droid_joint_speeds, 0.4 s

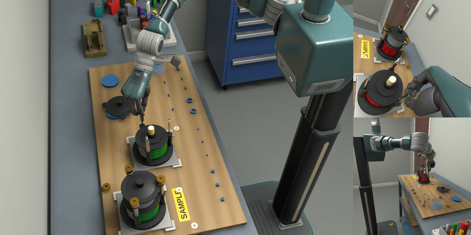R joints 94 51 -108 106 85 -36 9, 544 -75 177, 1 6 -100, 65 76 5, 4, tips 15 36 124, 25 54 126, 7 55 125, -10 43 56, -22 41 51. Torso joints 796. Base. Camera 627 813 1088, -15 -67 -73, -97 22 0

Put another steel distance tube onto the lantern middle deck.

[-0.11, -0.02, -0.02, -0.04, -0.11, 0.09, 0.03, 1.00, 0.000, 0.000, 0.000, 0.000, 0.000, 0.000, 0.000, 0.000, 0.000, 0.000, 0.000, 0.000, 0.000, 0.000, 0.000, 0.000, 0.000, 0.000, 0.000]
